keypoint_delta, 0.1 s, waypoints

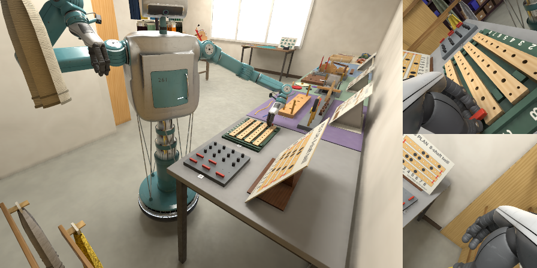R -327 163 675, 0 100 0, 72 0 -69, 33, tips 15 23 124, 24 71 125, 6 70 125. L 467 570 1148, -1 100 0, 60 1 80, 5, tips 15 -37 124, 24 -57 125, 6 -58 125. Base. Camera 595, 2 50 86, 100 -4 0

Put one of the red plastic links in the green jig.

R500501500504500496497500502t500500500i500501500 L500501500497501496503501505t500498500i500501500m500501500 B500500500
